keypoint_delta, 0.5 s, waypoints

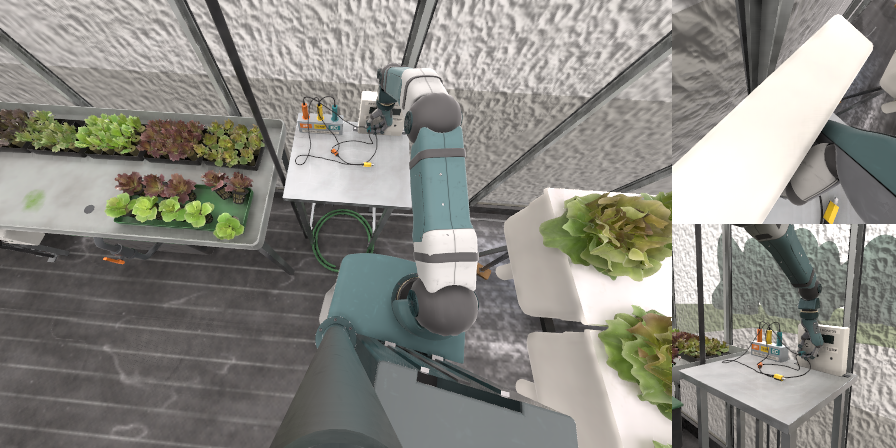R 138 707 696, -60 79 12, 79 61 -6, 11, tips 13 33 124, 23 59 125, 6 59 123. Camera 773, 0 93 36, 100 0 0

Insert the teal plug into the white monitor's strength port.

R500500504508507499491494501t506534484i497485494m499485493
